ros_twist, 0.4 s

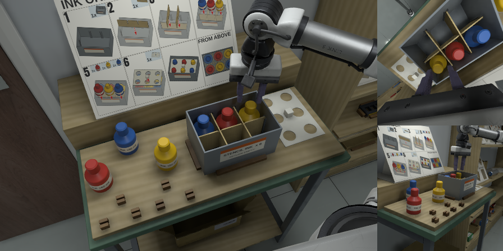R 681 -24 150, 0 0 -100, 30 95 0, 37. Camera 199 205 716, 60 -9 -79, -20 -98 -5

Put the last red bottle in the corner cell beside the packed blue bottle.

twist: {linear: {x: -0.044, y: 0.208, z: 0.036}, angular: {x: 0.00, y: -0.01, z: 0.00}}
gripper: {position: 0.043}
